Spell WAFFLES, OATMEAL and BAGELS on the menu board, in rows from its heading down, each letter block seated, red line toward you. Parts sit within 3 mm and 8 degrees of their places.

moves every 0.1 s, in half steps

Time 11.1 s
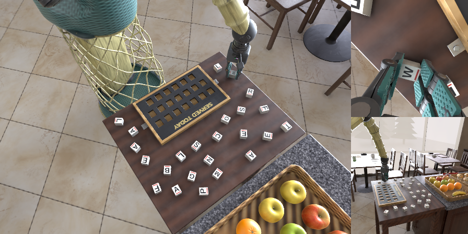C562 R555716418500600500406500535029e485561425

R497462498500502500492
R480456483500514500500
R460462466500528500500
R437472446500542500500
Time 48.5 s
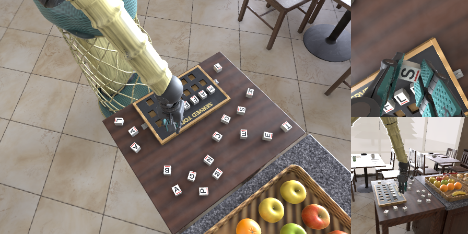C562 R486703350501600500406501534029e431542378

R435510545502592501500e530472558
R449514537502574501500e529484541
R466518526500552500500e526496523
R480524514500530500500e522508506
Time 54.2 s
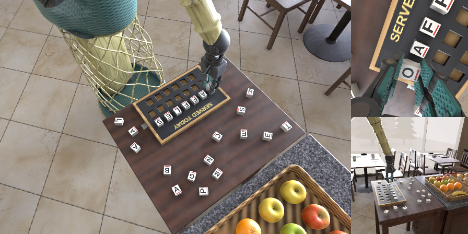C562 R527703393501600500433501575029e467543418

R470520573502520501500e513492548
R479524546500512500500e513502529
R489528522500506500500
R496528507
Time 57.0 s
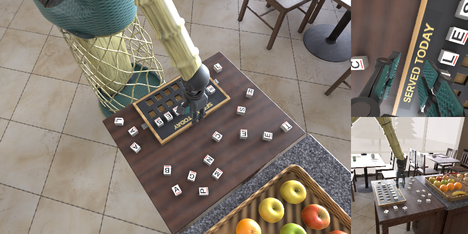C562 R507703357500600501448500585041e452545392

R469498378497502501500
R469502378498504499500
R469506378e464534432
R469506378499504502500e463538433
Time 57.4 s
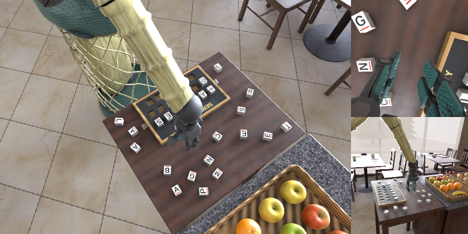C562 R501704330500600501450500586041e444551378

R467508377e468542436
R469510381498504499500e471546440
R471516389e473548444
R475520403498502499500e479550450
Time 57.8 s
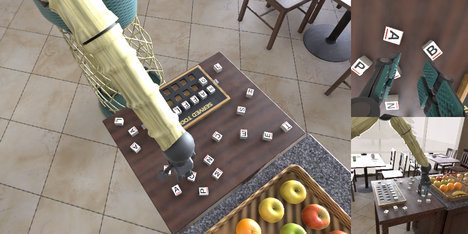C562 R494706304500600501452499588041e437561364

R481526428e488544462
R489528453497502501500e497536475
R495516478e501520487
Re502506497
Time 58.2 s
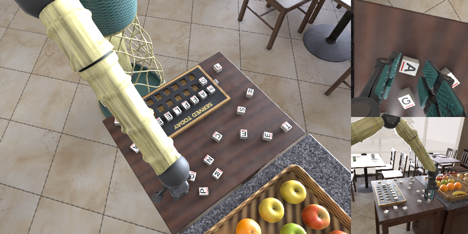C562 R490712292500600500453499588041e435569357

R501498503
hold
hold
hold
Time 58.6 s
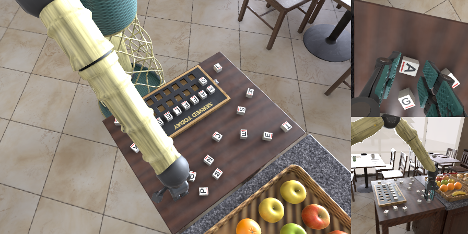C562 R490712292500600500453500588041e436569357

R502512501
R503522502
R502524501
R503516499500500500482
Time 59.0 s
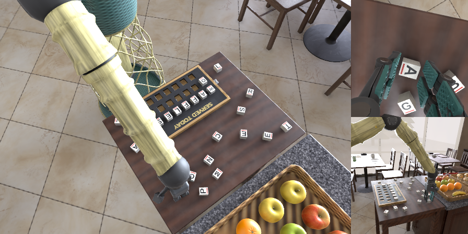C562 R491715292500600500453500588041e437571357

R500508500
hold
hold
R502496501
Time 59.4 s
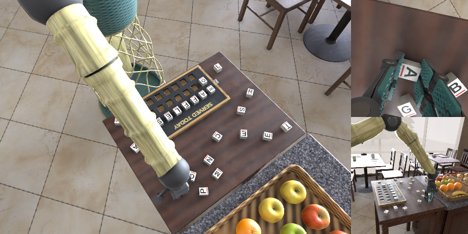C562 R491716292500600500453500588029e437572356

R502478501500500500491
R501458505500496500500
R505446526500478500500
R508448552500458500500
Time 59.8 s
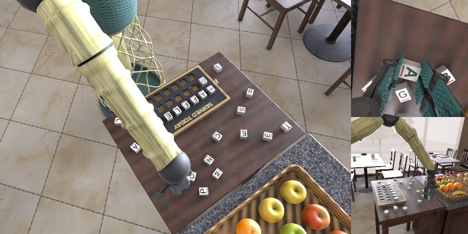C562 R491709294500600500447500585029e435567359

R514456581500434500500
R519468600502416501500e466454517
R522478611502406501500e468464511
R522486614502400501500e473470510
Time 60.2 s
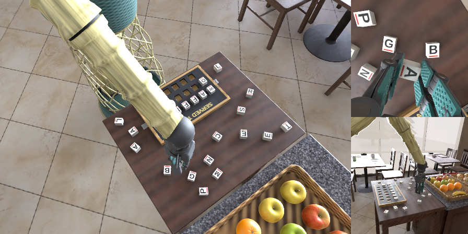C562 R496702317500600500405500531029e429556363

R523492617502400501500e477478507
R523494617502402501500e482484503
R523496617500400500500e486488503
R523498617500400500500e492494502
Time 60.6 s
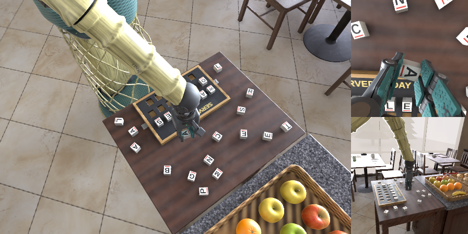C562 R500701343500600499410500457029e426551365

R523502617502402501500e498500499
R524502615502402501500e504504498
R523504617502400501500e509508496
R522506618502400501500e515514498
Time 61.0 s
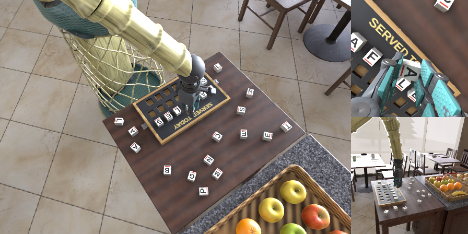C562 R505701368500600500463500407029e427552366

R522508618500400500500e523516497
R524512615500402500500
R522514607502410501500
R517518595502420501500e533526499
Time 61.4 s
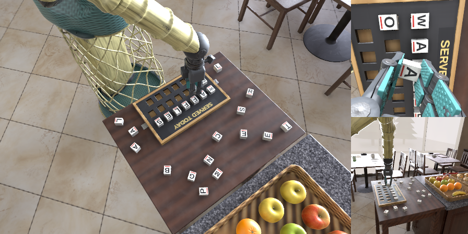C562 R510704392499600499533499406029e434555367

R513518571503440499500
R507522546503460499500
R505526522501480498500
R503528507
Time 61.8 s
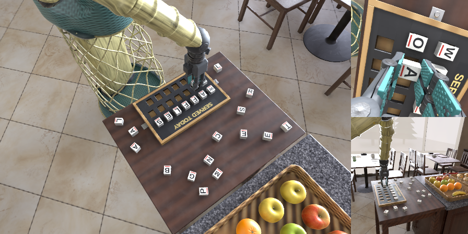C562 R511708400500600500556500417029e440559367

R500518500500500500500
hold
hold
hold
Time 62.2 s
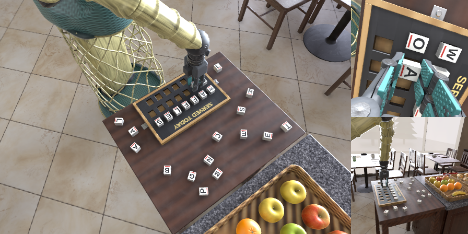C562 R511710400500600500556500417029e442560367

R501508503
R501518503
R499518502
R500510500500500500511
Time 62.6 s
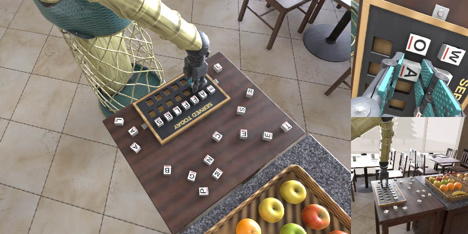C562 R511713401500600500556500417029e444561368

R500510500
hold
hold
R499494502
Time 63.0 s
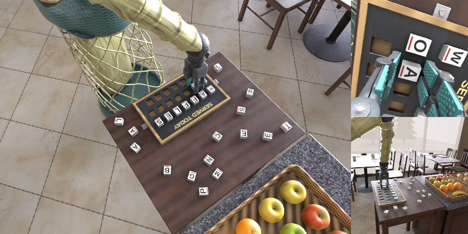C562 R511714401500600500556500417041e444562368

R500478500
R504464498e475486492
R522466487e481498489
R546476474e497514486
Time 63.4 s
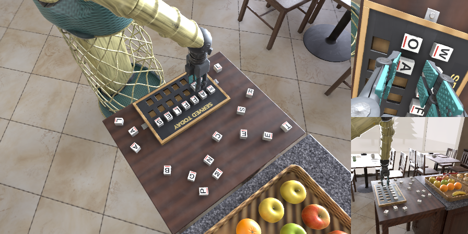C562 R513708400500600500556500417041e441560367

R573484460e511528486
R591486450e522538487
R600488443e530544490
R603490441e537548492
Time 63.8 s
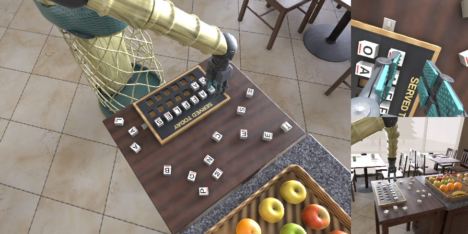C562 R534704388499600500556501417041e445568364

R607492439e543550498
R609496440e547554503
R607498443e552558506
R608500441e557562511
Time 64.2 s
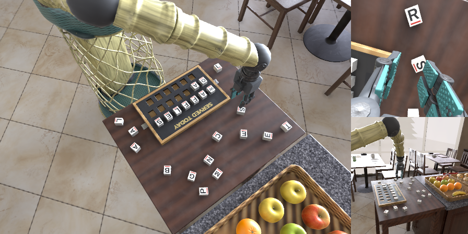C562 R558703375499600501556501417041e455580364

R609504440e561566518
R607508439e566572526
R609508440e569580532
R605510442e572590539
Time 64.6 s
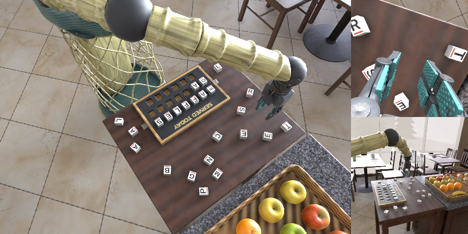C562 R581705361499600501556501417041e469597369

R597514449498502496500e571590545
R586520454e569596551
R566526465497500498500
R544530478
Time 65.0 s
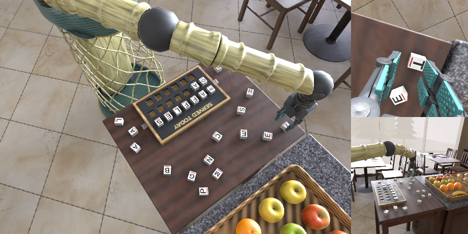C562 R596709353499600501556501417041e484618380

R523520488
R509508496
hold
hold
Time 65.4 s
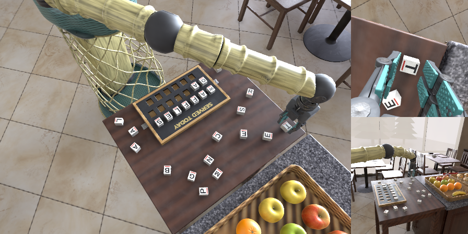C562 R599711351500600500556500417041e487624383

R502514501
R502526501
R501526503
R500516500500500500482
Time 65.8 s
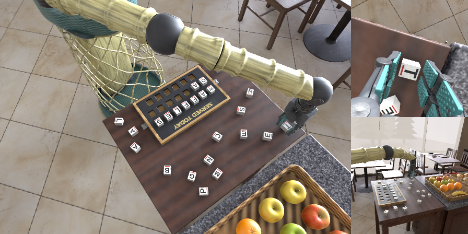C562 R599715351500600500556500417041e488626384

R499508502
hold
hold
R502496501
R502480501500500500491
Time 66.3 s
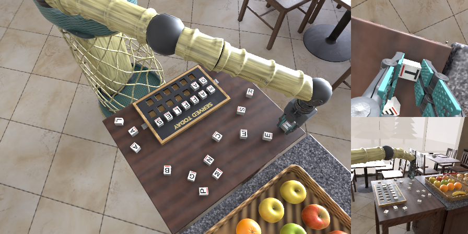C562 R599716351500600500556500417029e488627384

R496460502
R475446511
R449446523
R425454532e429396436
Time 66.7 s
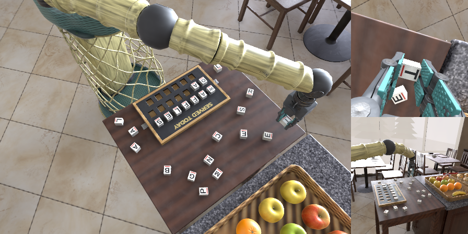C562 R594707354500600499556499417029e482612378

R409468538
R398478546
R387484551
R381490554e418418462
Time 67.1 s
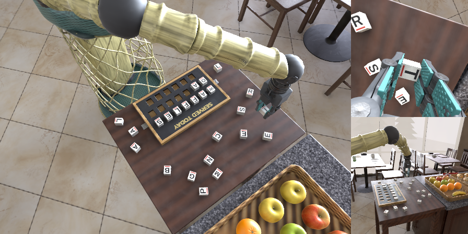C562 R573701363501600499556499417029e465590367

R379494553e419428467
R380496551e426434476
R381500554e430440481
R380502556e436444487
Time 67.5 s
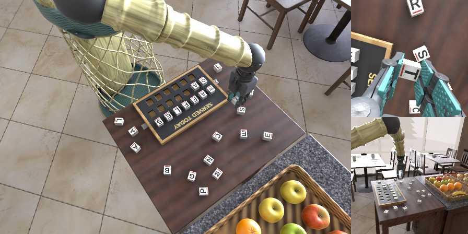C562 R547701375501600500556499417029e448575361

R381506554e439446493
R381508554e442452495
R382510552e447456498
R386512550e456460504
